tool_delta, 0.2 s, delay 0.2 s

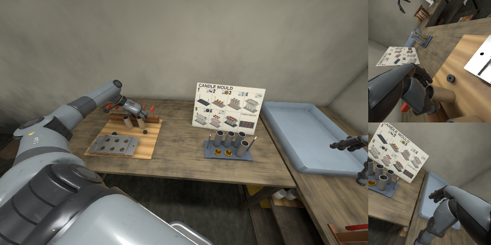R 504 348 183, 1 100 -1, 32 1 95, 96, tips 17 -13 122, 29 106 123, 6 107 125, -18 107 121. L -291 537 590, 5 96 27, -98 -1 21, 49, tips 17 -14 124, 27 -79 125, 6 -79 125, -13 -40 67. Base. Head 27 45. Camera 646, 0 70 71, 100 0 0

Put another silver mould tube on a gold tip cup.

R500500500t500500500i500500500m500500500r500500500 L500500500500500500489t500494500i500506500m500506500r500500500 B500500500
